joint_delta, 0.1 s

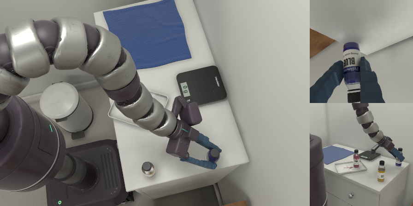R joints 17 20 -18 28 32 -11 18, 675 -179 82, 63 -37 -69, 51 86 1, 39. Torso joints 443. Camera 500 -338 1041, 2 37 -93, 97 -22 -7

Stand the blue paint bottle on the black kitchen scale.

R493491501503497506504491
